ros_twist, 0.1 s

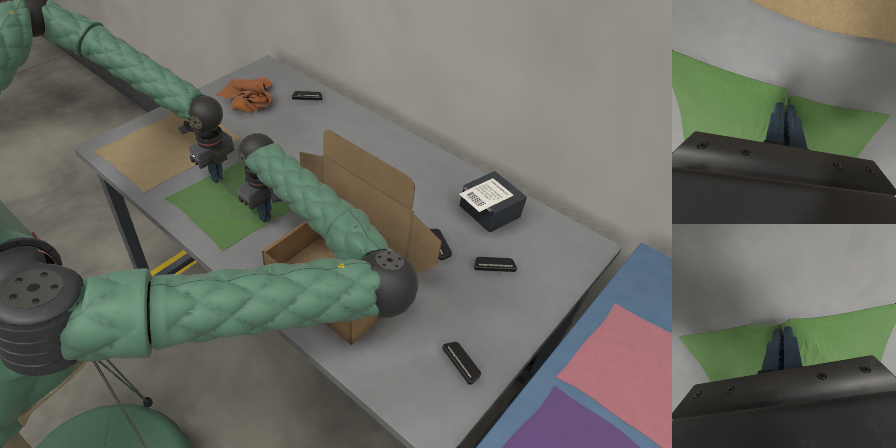R 656 -42 14, 0 0 -100, -100 0 0, 3. L 664 168 14, 0 0 -100, 100 -1 0, 3. Base. Camera 25 -889 1052, 51 48 -72, 69 -72 1

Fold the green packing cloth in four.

right_twist: {linear: {x: 0.001, y: 0.003, z: 0.066}, angular: {x: 0.01, y: 0.01, z: -0.04}}
right_gripper: {position: 0.005}
left_twist: {linear: {x: 0.003, y: 0.000, z: 0.062}, angular: {x: 0.02, y: -0.03, z: -0.05}}
left_gripper: {position: 0.006}
cmd_vel: {linear: {x: 0.000, y: 0.000}, angular: {z: 0.00}}
